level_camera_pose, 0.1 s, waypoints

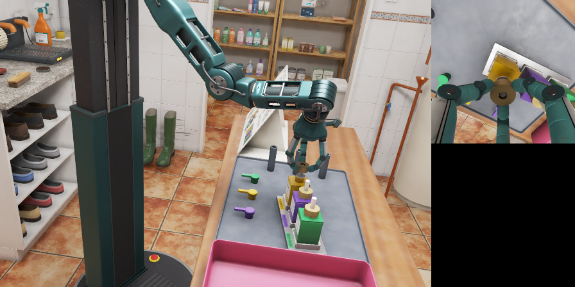R 292 532 1002, 0 100 0, -10 0 -100, 33, tips 0 -24 152, 20 12 152, -23 13 152. Base. Camera 692, 3 44 90, 100 -7 0
R573633500500600500490500400033t500500500i500500500m500500500 B500500500

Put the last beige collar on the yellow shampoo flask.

R573635500500600500496500400019t500508497i488494495m510493496
